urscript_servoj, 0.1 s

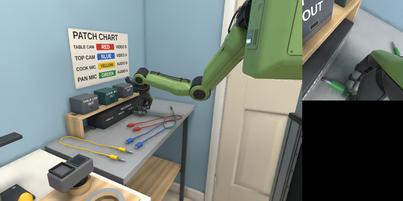R joints 23 25 81 -103 102, 518 -403 825, 21 21 -96, -30 -92 -26, 11, tips 13 32 123, 23 56 124, 6 62 124, -10 43 56. Torso joints 723. Base. Camera 287 498 1174, 18 -94 -29, -98 -19 -1
servoj([0.3939, 0.4303, 1.4177, -1.7943, 1.7862])
rq_move(225)
set_thumb([0.013, 0.032, 0.123])
set_index([0.023, 0.056, 0.124])
set_middle([0.006, 0.062, 0.124])
set_ring([-0.010, 0.043, 0.056])
set_torso([0.723])
set_base([0.000, 0.000, 0.0000])

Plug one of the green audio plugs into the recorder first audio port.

servoj([0.3810, 0.4290, 1.4366, -1.7950, 1.7787])
rq_move(220)
set_thumb([0.014, 0.031, 0.124])
set_index([0.024, 0.060, 0.125])
set_middle([0.006, 0.063, 0.125])
set_ring([-0.010, 0.041, 0.061])
set_base([0.000, 0.000, 0.0004])
